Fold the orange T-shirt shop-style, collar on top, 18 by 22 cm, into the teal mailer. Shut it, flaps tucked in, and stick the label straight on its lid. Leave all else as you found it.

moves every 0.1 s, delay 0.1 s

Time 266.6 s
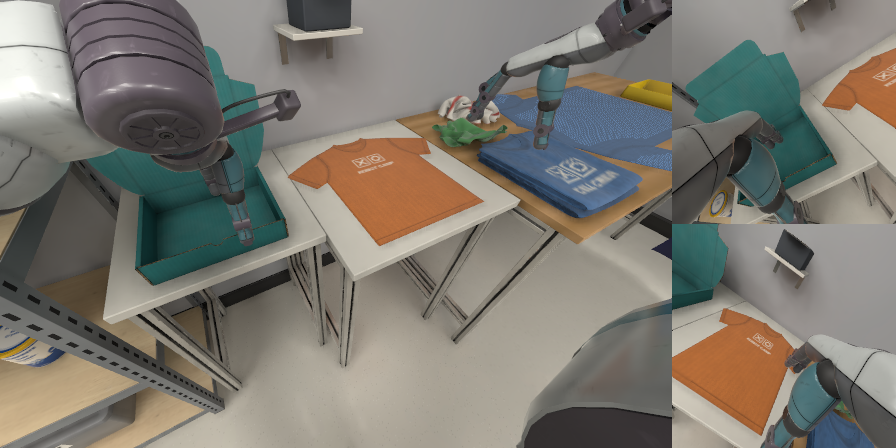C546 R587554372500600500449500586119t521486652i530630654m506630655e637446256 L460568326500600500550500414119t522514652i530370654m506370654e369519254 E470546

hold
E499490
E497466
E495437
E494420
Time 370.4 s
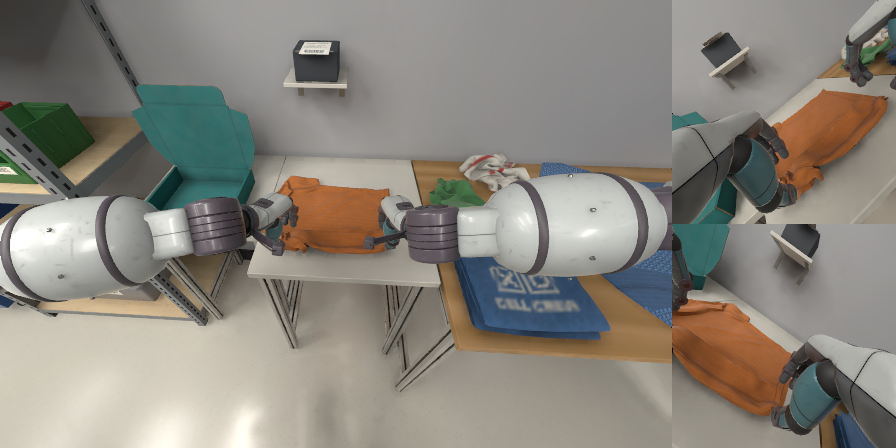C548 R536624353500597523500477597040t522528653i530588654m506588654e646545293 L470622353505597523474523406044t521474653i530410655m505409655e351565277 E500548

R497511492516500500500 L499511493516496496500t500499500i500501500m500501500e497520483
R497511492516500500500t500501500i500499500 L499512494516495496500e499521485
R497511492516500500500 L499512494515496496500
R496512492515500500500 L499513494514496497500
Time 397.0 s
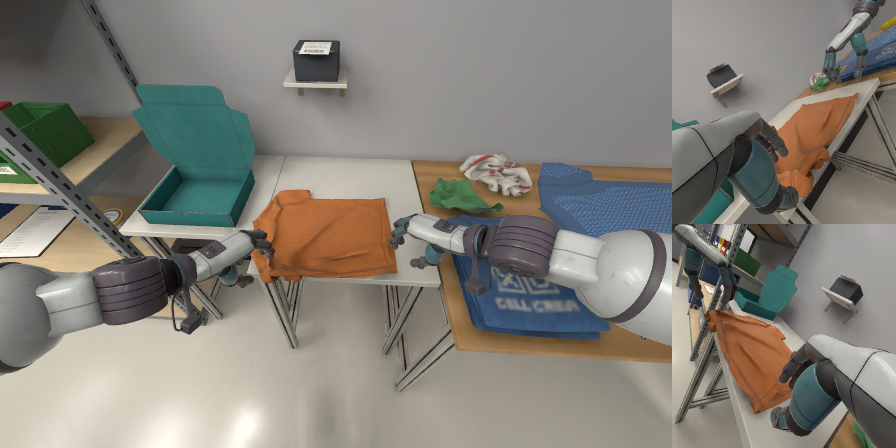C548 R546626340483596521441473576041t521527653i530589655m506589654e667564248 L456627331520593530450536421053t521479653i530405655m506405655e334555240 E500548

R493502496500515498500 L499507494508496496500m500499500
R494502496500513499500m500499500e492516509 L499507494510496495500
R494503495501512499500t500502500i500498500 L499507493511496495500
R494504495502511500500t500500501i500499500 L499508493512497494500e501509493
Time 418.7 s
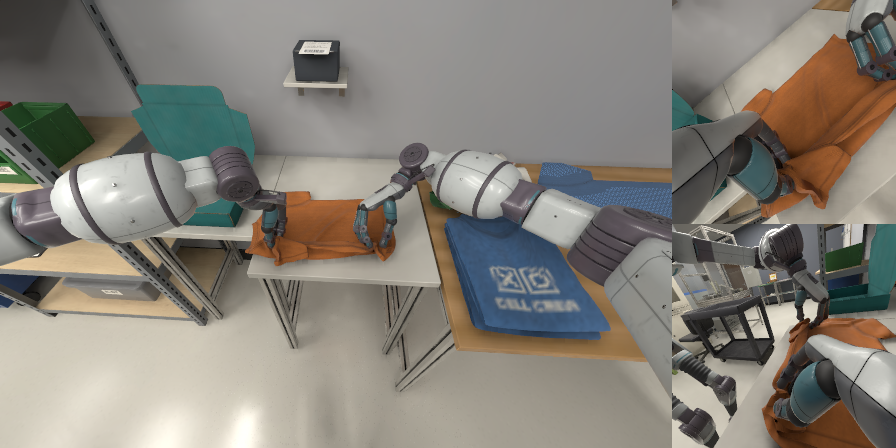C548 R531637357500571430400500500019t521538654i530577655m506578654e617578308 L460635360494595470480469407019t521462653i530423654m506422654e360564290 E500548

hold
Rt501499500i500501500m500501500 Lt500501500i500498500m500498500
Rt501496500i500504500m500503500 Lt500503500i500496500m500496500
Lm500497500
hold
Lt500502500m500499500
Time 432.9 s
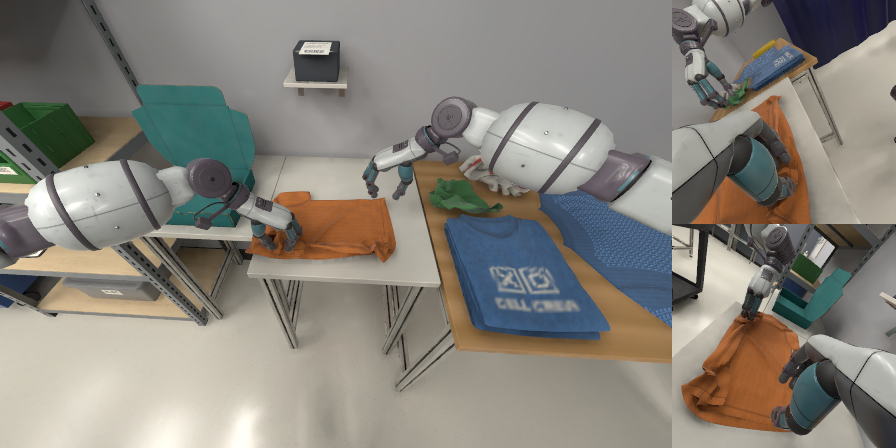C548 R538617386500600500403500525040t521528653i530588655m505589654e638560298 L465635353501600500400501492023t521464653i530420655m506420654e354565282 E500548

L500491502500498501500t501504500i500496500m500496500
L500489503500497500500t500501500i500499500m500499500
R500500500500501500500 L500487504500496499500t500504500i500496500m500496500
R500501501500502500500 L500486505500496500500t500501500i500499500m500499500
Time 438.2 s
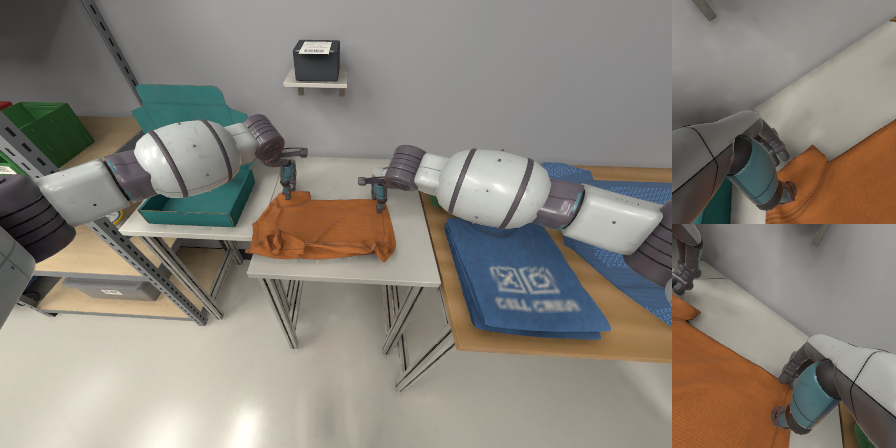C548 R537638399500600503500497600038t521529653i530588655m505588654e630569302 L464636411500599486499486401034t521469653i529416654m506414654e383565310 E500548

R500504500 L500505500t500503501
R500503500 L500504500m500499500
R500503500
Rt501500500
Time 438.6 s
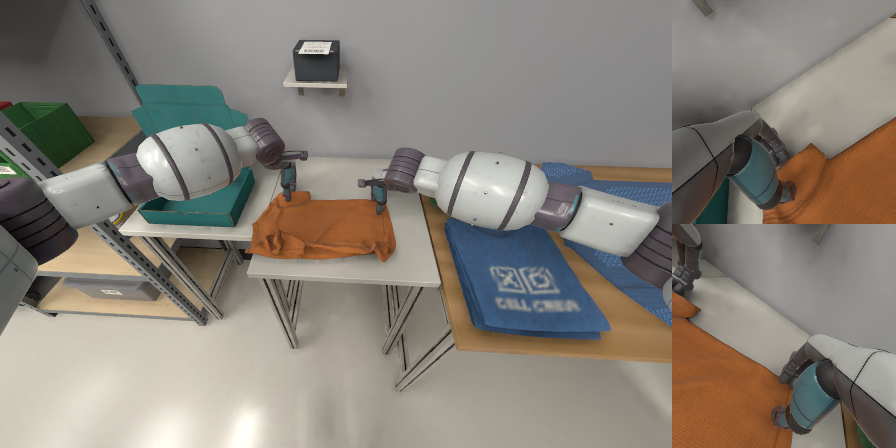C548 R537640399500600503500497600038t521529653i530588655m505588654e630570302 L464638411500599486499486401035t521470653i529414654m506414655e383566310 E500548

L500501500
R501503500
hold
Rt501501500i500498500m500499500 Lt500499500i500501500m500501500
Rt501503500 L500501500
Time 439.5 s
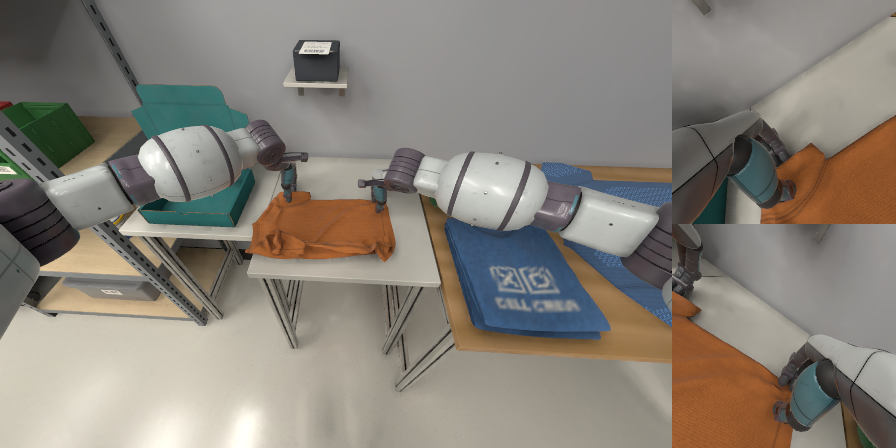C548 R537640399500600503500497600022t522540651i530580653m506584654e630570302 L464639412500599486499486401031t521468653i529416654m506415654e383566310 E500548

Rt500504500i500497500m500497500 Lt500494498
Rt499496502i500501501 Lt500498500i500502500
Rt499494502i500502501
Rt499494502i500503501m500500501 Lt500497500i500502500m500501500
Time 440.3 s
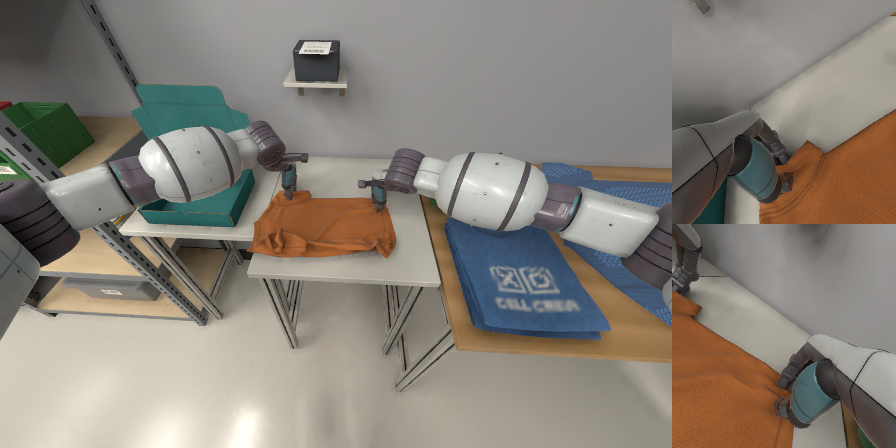C548 R537640399500600503500497600018t521540652i529579655m506580654e630570302 L464639411500599486499486401011t522455651i529425653m506421653e383567310 E500548

Rt500503499i500497499 L500501500t500495498i500504499
Rt501506499i500495499m500498500 Lt500499500i500501500m500501500
Rt501506499i500495499m500498499 Lt500499500i500501500m500501500
R500502500t501510497i500493498m500496498 L500500500t500498500i500502500
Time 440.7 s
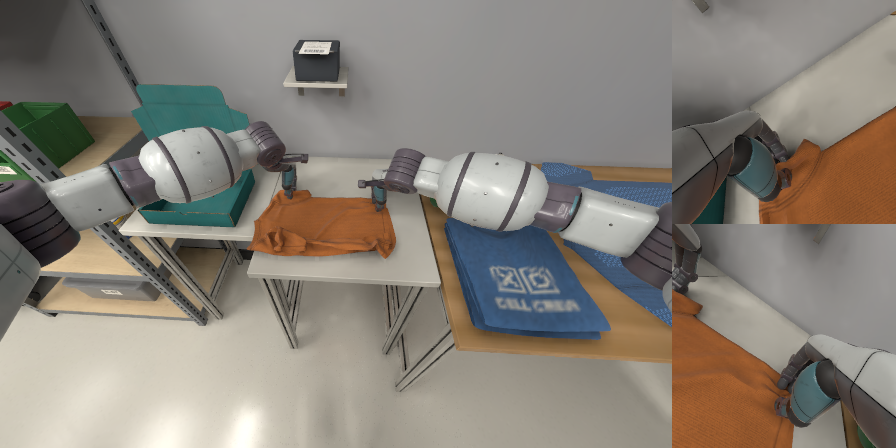C548 R537640399500600503500497600013t522544652i530575654m506579654e630570302 L464639411500599486499486401003t523450650i529428652m506425653e383567310 E500548

Rt501513496i500491497m500495498 Lt500494499i500504499m500503500
R500501499t501514495i500491497m500495498 Lt501490497i500507498m500504499
Rt501513495i500492497m500495499 Lt501487496i500510497m500505499
Rt502514494i499489496m500495499 L500501499t501486494i500512496m500505498
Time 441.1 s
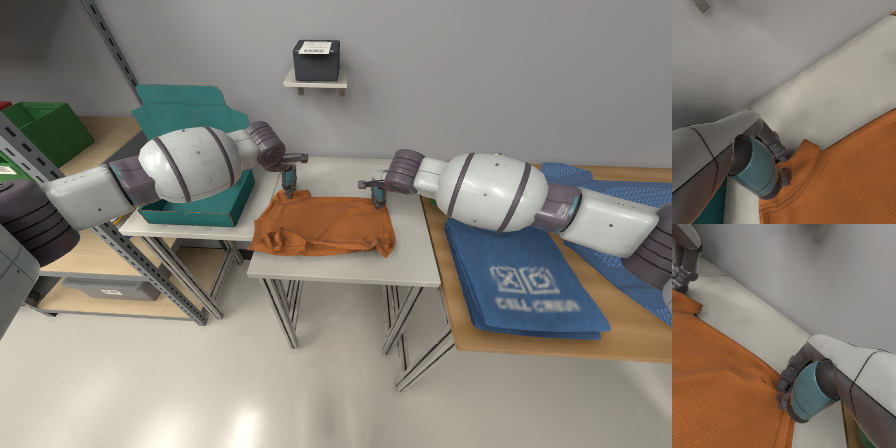C548 R537641398500600503500497600000t522554649i530570652m506574652e630570302 L464639411500599486499486401000t523449650i529428653m506428652e383567310 E500548

Rt502512495i499489496m500496499 Lt501484494i500513496m500505499
Rt502511496m500496499 Lt501483493i500514495
Rt503512495i500489496 Lm500504499
Rt503513495i500488496m501496499 L500501500t502482493i499515495m500505499
hold
Rm500496499 Lt502481492m501504498
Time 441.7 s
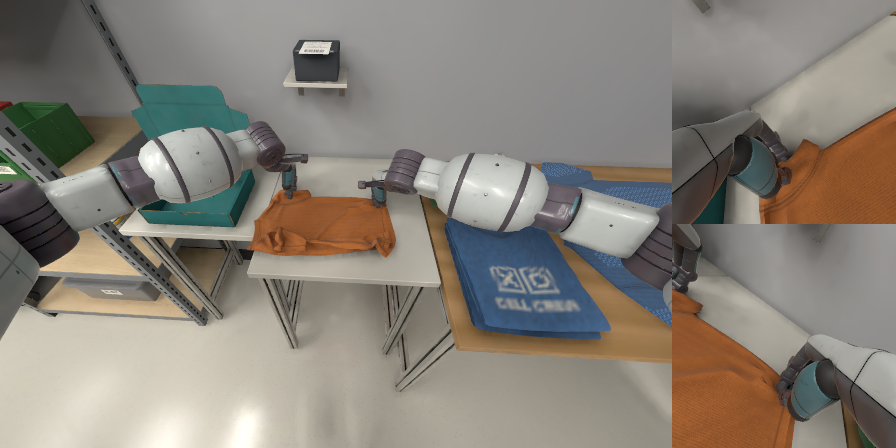C548 R537640398500600503500497600000t521557648i530568653m506571652e630570302 L464639411500599486499486401000t523448650i530429654m506432652e383567310 E500548

Rt503514494i499487495m500495498 Lt502480492i499516494m501505498
hold
hold
R500501500i500486495 Lt502479492i500517494
hold
Rt503515494m500495498 Lt502479491
Lt502478491i499518493m500506498
Rm500495498
Rt503516493i498486494m501494498
Lm500506497
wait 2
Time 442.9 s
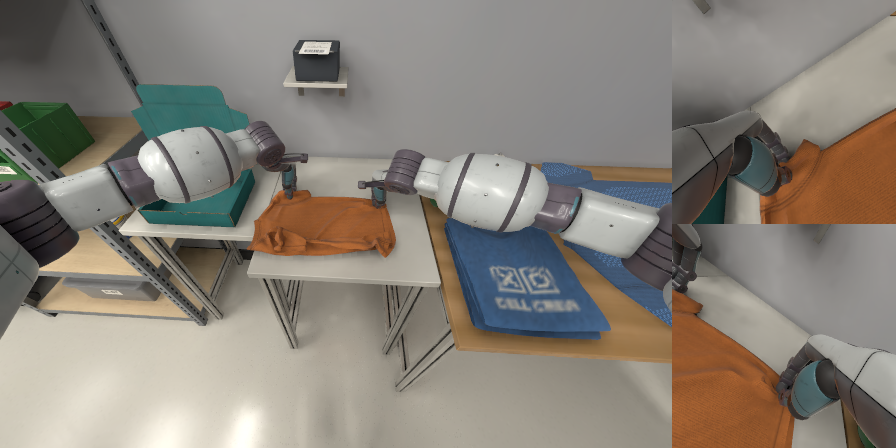C548 R537640398500600503500497600000t521557649i529568653m506569653e630570302 L464639411500599486499486401000t523448652i531429654m506433653e383567310 E500548

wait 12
R500499500 L500501499
R500498500 L500499499501500500500e498496500
R500495500i500485494 L500496499
R500492500 L500494499501500500500
R500491500 L500493499502500500500
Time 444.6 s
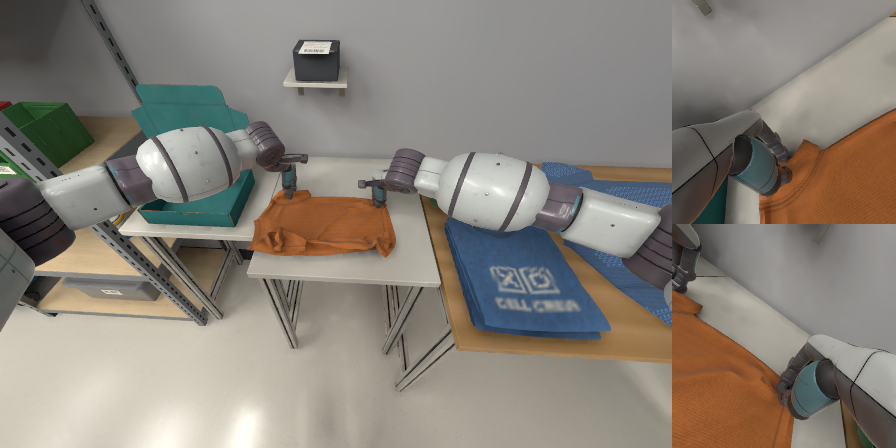C549 R537640398500600503500497600000t521557649i529568653m506569653e630570302 L464638410500599487499487401000t523448652i531429655m505433653e382566309 E500548

R500492500 L500492499
R499493499 L500494499501500500500
R500495499 L500496499501500500500
R500498500
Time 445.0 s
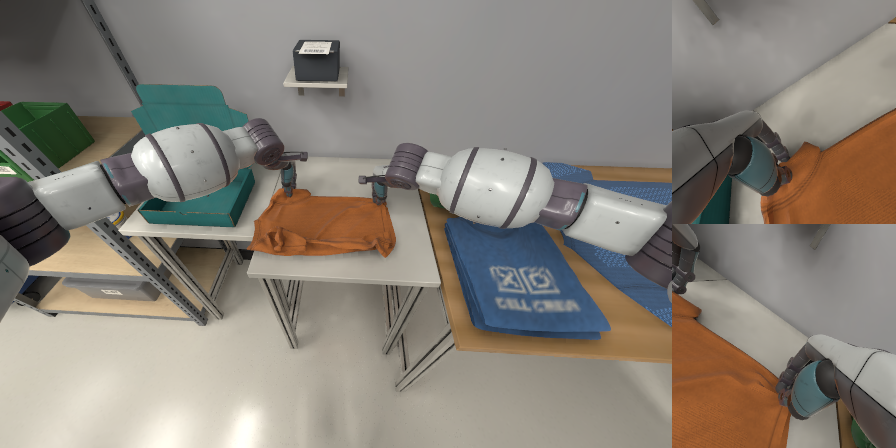C548 R537636398500600504500496600000t521557649i530567654m506569653e631569302 L464636410500599489499489401000t523448652i531429655m505434653e381565309 E500548

L499499500
hold
hold
hold
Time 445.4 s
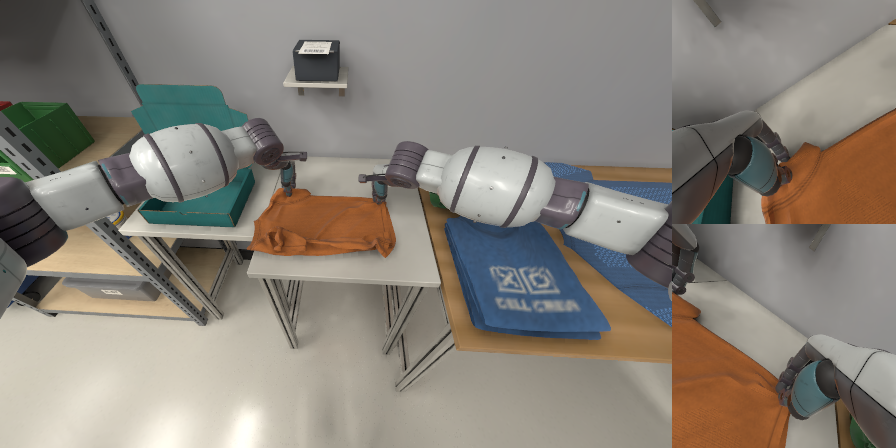C548 R537636398500600503500497600000t521557649i530567654m506569653e631569302 L464635410500599490499490401000t523448652i531429655m505434653e381565309 E500548

hold
hold
hold
hold
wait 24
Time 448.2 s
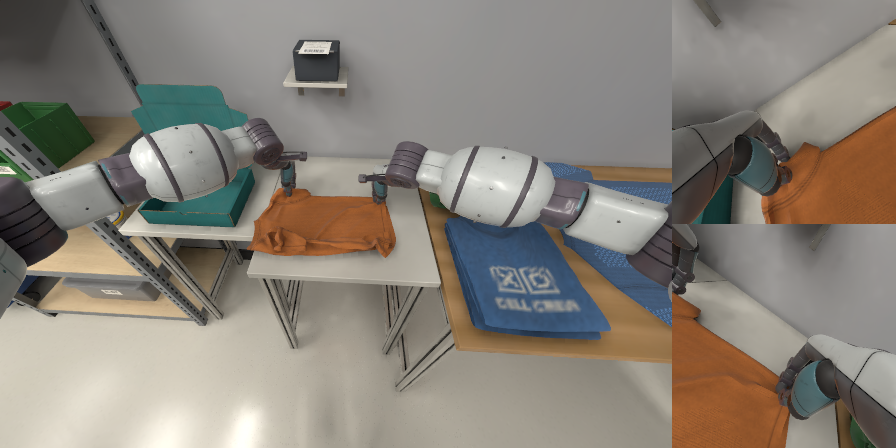C548 R537636398500600503500497600000t521557649i530567654m506569653e631569302 L464635410500599490499490401000t523448652i531429655m505434653e381565309 E500548

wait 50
R500499499 L500498499501500500500
R500497499501500500500 L500496498502500500500
R500494498503500500500 L500493496503500500500
R500493497503500500500 L501491493504500500500
R501492496504500500500e505496497 L500489492506499500500
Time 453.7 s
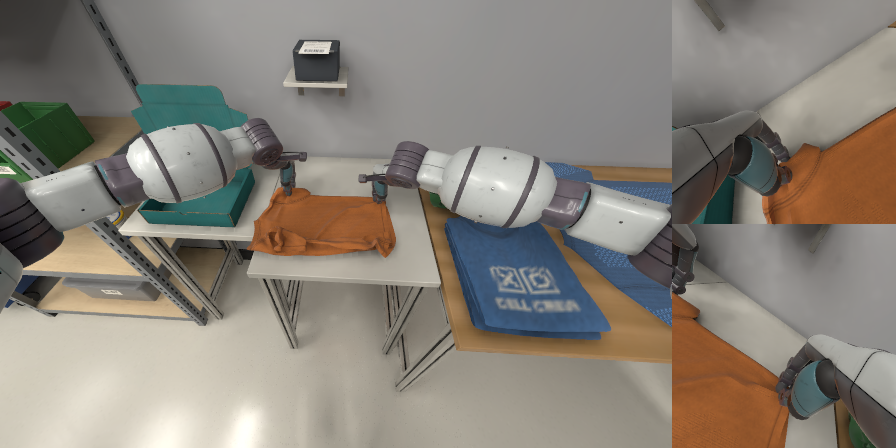C549 R537634398500600505500495600000t521557649i530567654m506569653e631568301 L464634409500600492499492400000t523448652i531429655m505434653e379564308 E500548

R501491496504500500500 L500489491506499500500
R501491496505500500500 L499489490507500500500
R500492495505500500500 L500490489507500500500
R500494495505500500500 L499493489507499500500i498519492
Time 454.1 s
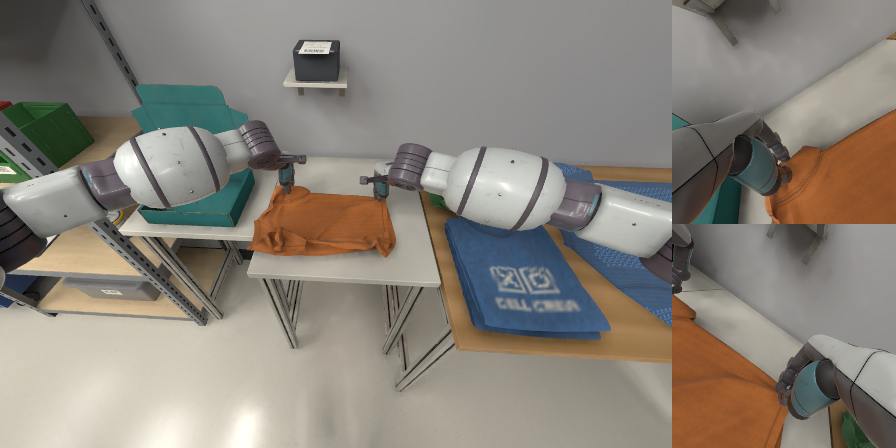C548 R537631396500599511500489599000t521557649i530567654m506569653e634567299 L464629406500600501500501400000t523448652i531429655m505434653e375564304 E500548

R500495495505500500500 L501495489507499500500e490499491
R500498495505500500500 L500497489507499500500
R500499494505500500500 L500497489507499500500
R500501493505500500500 L500500488507499500500
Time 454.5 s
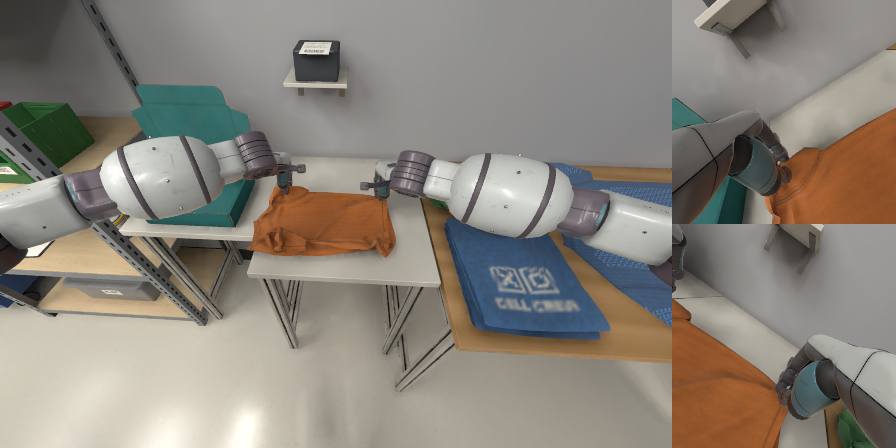C548 R538629395500598519500481598000t521557649i530567654m506569653e636568297 L464626402500599512501512401000t522448651i529429655m505433653e370564300 E500548

R501501492506501500500 L499499487508499500500
R501501491506501500500 L499500486508499500500
R501500491506501500500 L500500486508499501500
R500500491506501500500 L500500486508499501500
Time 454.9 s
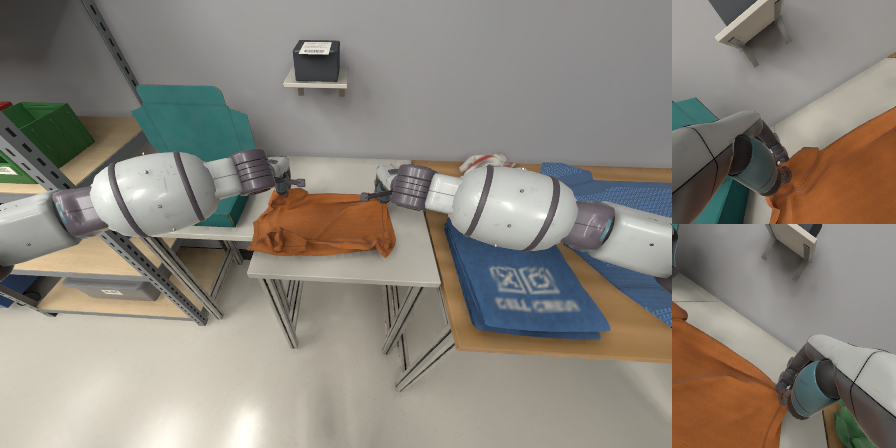C549 R538629392500596526501474596000t521557649i530567654m506569653e638571294 L464626397500597523502523403000t522448651i529429655m505433653e367567296 E500548

R500501492506502500500 L500501486508500501500
R500501492506501499500 L500501487508500500500e494505491
R501501491506501499500e503503495 L500501487507499500500
R500501491505501500500 L500501488507499500500
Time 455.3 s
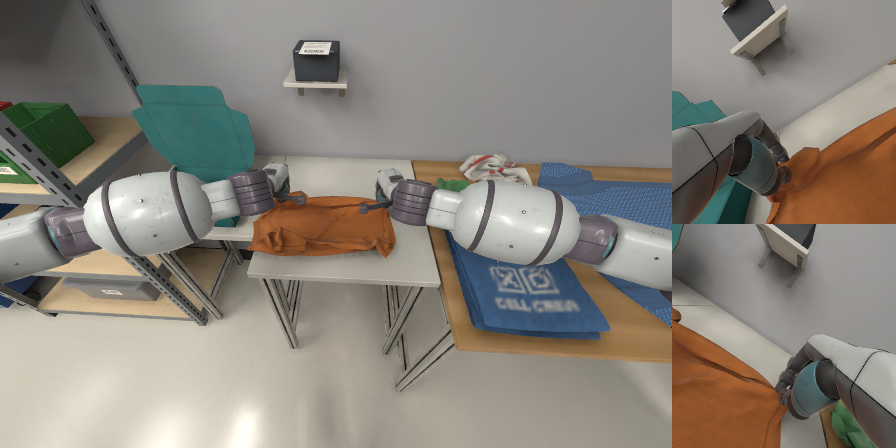C548 R538629389501594535502465594000t521557649i530567654m506569653e639574291 L464626392499594534503534406000t522448651i529429655m505433653e364570291 E500548

R501503492505501500500 L500503487507499501500
R501505491505501500500 L500506486507499501500
R500507490505501500500 L500506486508499501500
R500507491505501500500 L500508486508500500500
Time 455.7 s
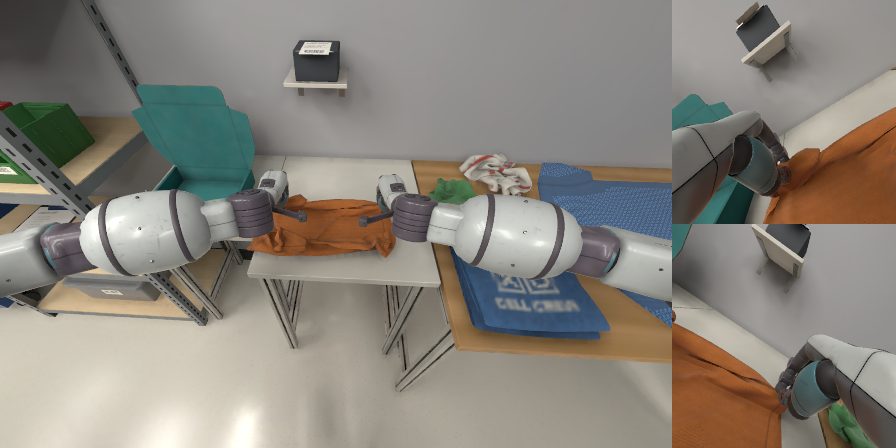C548 R538630385502591542503458591000t521557649i530567654m506569653e641576289 L463626387498590543504543410000t522448651i529429655m505433653e362574288 E500548

R500508491505500499500 L500508487507500500500
R500507492504500499500 L500508489506500500500
R500507493503500500500 L500507491505499501500e499506496
R500506495502501500500 L500505493504499501500
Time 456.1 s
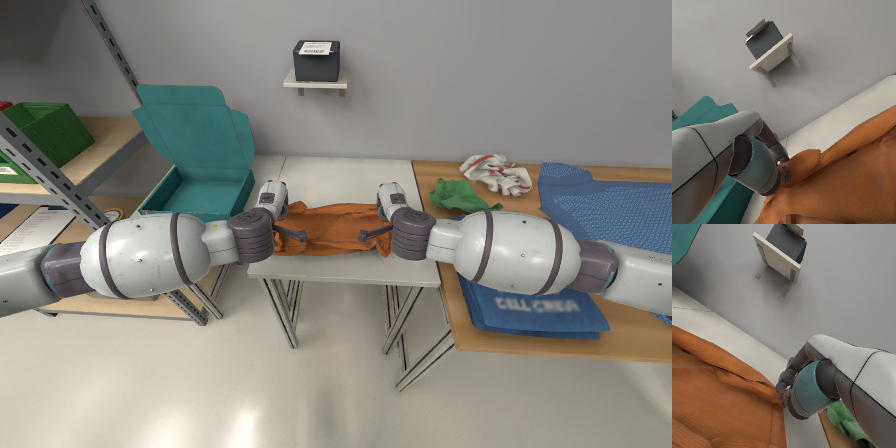C548 R538632382503588548504452588000t521557649i530567654m506569653e641579286 L463629382498585552505552415000t522448651i529429655m505433653e361578284 E500548

R500504497502501500500 L500503495503500500500
hold
hold
hold
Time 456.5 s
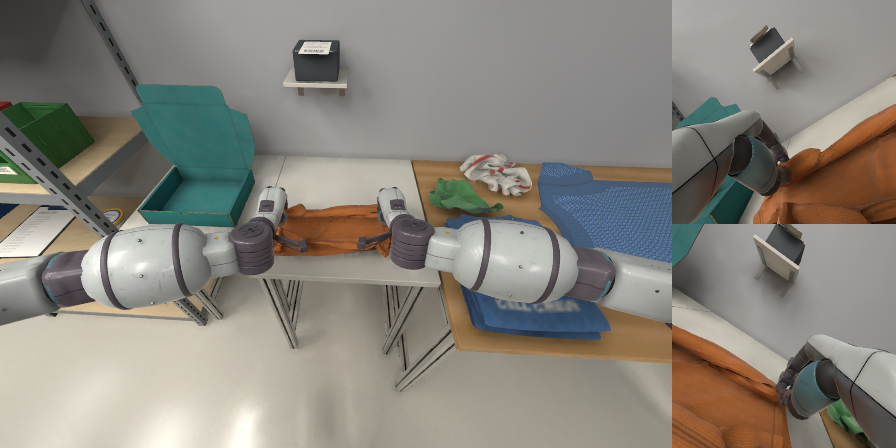C548 R538634380503587550504450587000t521557649i530567654m506569653e641581285 L463630380497583556505556417000t522448651i529429655m505433653e360580282 E500548

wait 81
R500500499 L500501499
R501501499 L500502498
R501502498501500500500 L500503497501500500500
R501503497 L500503496
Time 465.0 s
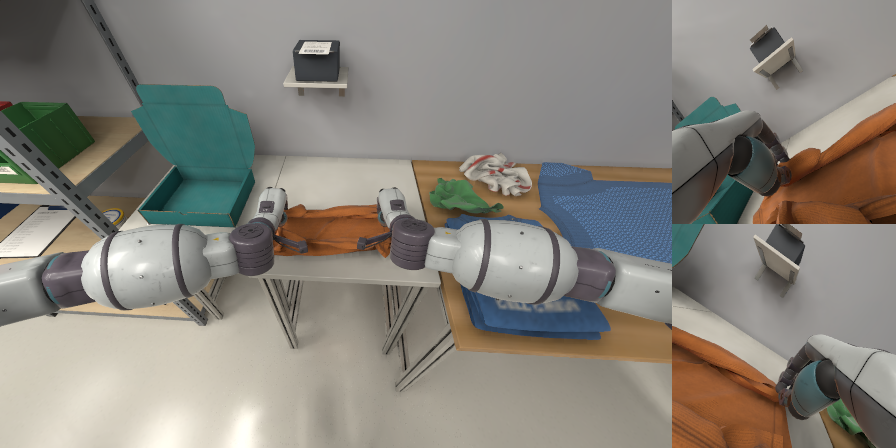C548 R538634380503587550504450587000t521557649i530567654m506569653e641581285 L463631380497583556505556417000t522448651i529429655m505433653e360580282 E500548

R500504496502500500500e501500499 L500504495
R501504496 L499504495501500501500
R501504496502500500500 L499506494
R501505495 L499506494502500500500
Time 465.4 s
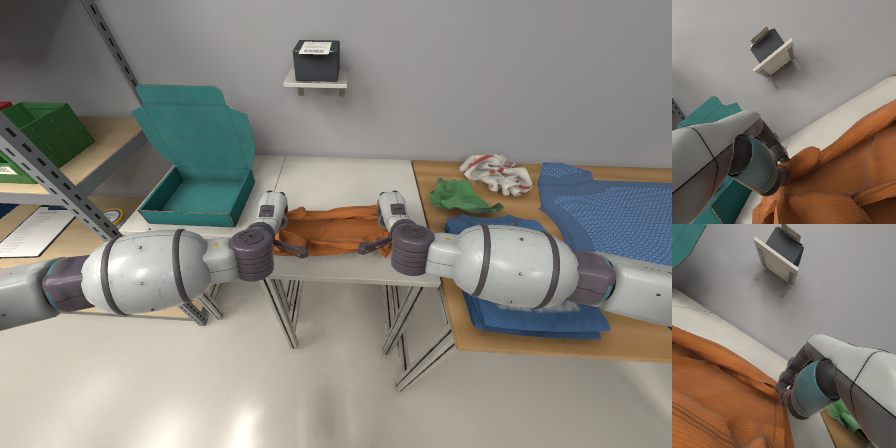C548 R539635379503585552504448585000t521557649i530567654m506569653e642582284 L463632378497582557505557418000t522448651i529429655m505433653e360581281 E500548

R500504496502500500500 L500505494
R500503497 L499504495
R500503497 L499502497
R501502498501500500500 L499502498
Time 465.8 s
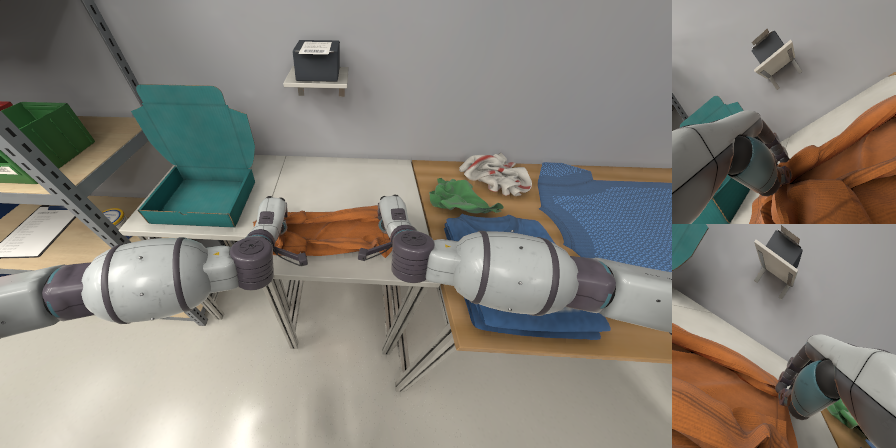C548 R539637377503584554504446584000t521557649i530567654m506569653e642583283 L463634376497581558504558419000t522448651i529429655m505433653e360582280 E500548

hold
hold
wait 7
L500500500501500500500
hold
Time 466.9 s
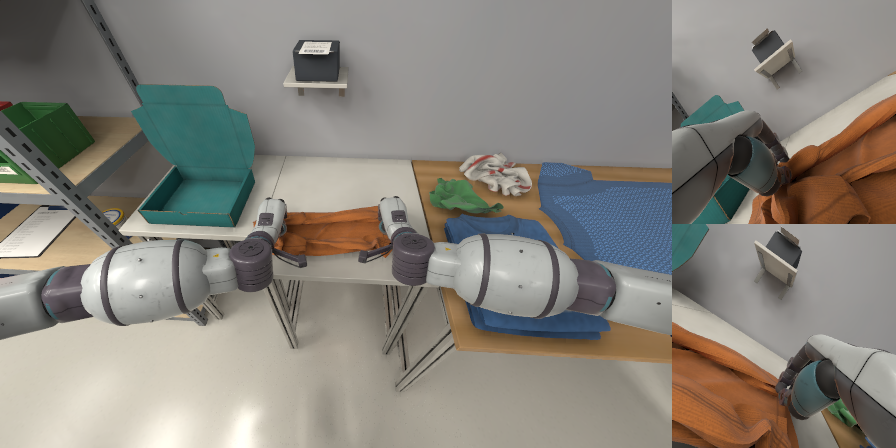C548 R539637377503584555504445584000t521557649i530567654m506569653e642584282 L463635375497581558505558419000t522448651i529429655m505433653e359583279 E500548

hold
hold
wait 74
R500501498 L500501501
R500501496 L500501503
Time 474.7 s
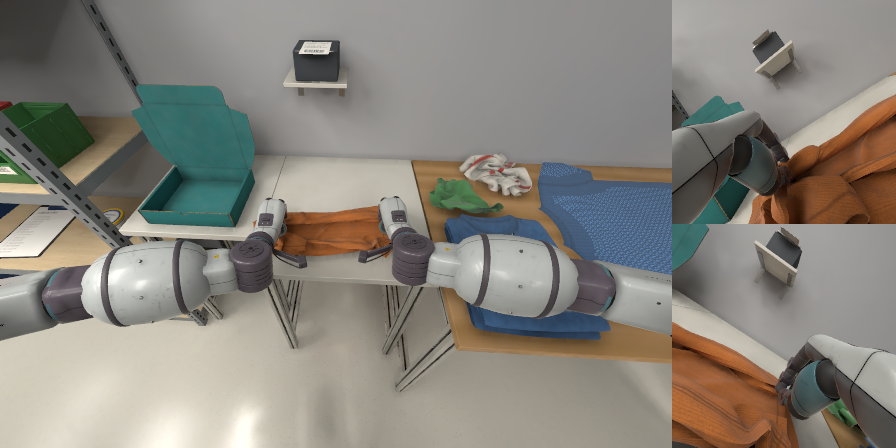C548 R539637377503584555504445584000t521557649i530567654m506569653e642584282 L463635375497581559505559419000t522448651i529429655m505433653e360583279 E500548

R500501495 L500501504
R500501495 L500501504
Rt503510497i499490496m500497499 L500501503t502485494i501515494m501503498
Rt501497501i499498499m500501500 Lt500498499i501506498m501499500
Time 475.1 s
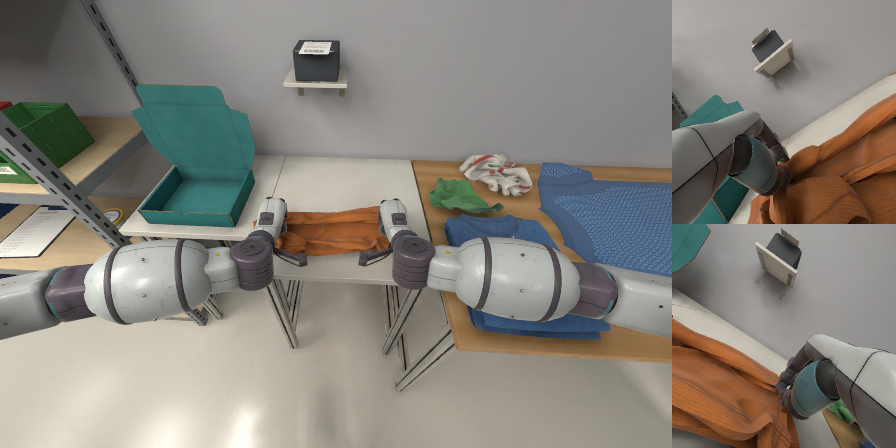C548 R539638375503584555504445584000t521557649i530567654m506569653e643584281 L463635377497581559505559419000t522448651i529429655m505433653e360583279 E500548

Rt501486504i500506501m500506502 L501500501t499510502i501498500m500493502
Rt501484504i500507501m500507502 L501500501t498512502i500496500m500492502
Rt501488503 Lt499512502m500493501
Rm500501500 Lt500505500m500498500
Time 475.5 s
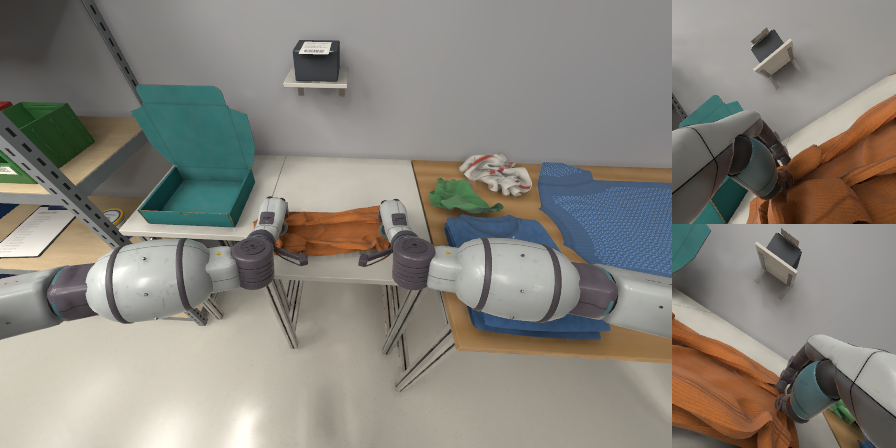C548 R539638375503584555504445584010t521544653i530573655m506574655e643584281 L463635377497581559505559419010t521457653i530426654m506426655e360583280 E500548

Rt500499500 Lt500501500
Li500499500m500499500
Rt500496500i500503500m500503500 Lt500502500i500497500m500497500
L500500501
hold
